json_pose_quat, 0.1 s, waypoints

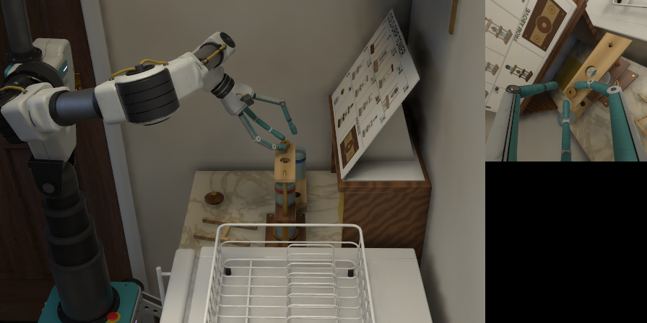R 632 0 282, 71 3 -71, -70 -7 -71, 41, tips 0 -27 199, 23 13 199, -24 14 199. Base. Camera 648 -1399 1134, -8 83 -55, 100 6 -4
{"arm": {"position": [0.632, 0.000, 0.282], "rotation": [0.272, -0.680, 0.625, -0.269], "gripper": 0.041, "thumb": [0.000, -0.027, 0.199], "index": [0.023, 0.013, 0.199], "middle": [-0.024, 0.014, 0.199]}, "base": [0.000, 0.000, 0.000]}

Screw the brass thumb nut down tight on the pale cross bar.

{"arm": {"position": [0.623, 0.000, 0.305], "rotation": [0.218, -0.765, 0.539, -0.278], "gripper": 0.037, "index": [0.022, 0.013, 0.200], "middle": [-0.023, 0.013, 0.199]}, "base": [0.001, 0.000, 0.000]}
